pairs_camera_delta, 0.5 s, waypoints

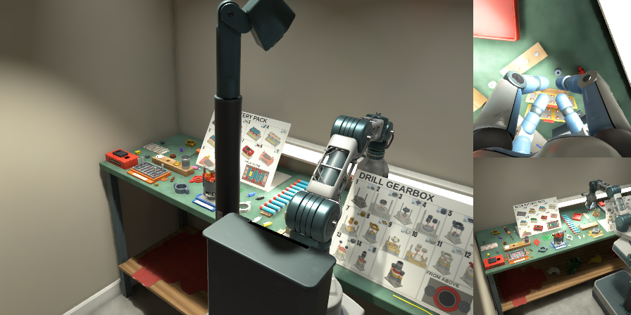R 490 141 1428, -2 91 42, 88 21 -43, 22, tips 0 -20 157, 21 0 158, 0 21 158, -21 0 158. Base. Camera 791, 1 -91 -41

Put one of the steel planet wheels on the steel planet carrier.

position x=-10 y=+7 z=-12 rotation rx=-0.1 ry=+9.6 rz=+4.4 grip=-1 thumb thumb_x=+0 thumb_y=+0 thumb_z=+0 index index_x=+0 index_y=+0 index_z=+0 middle middle_x=+0 middle_y=+0 middle_z=+0 ring ring_x=+0 ring_y=+0 ring_z=+0 | base forward=+0 left=+0 turn_left=+0.0
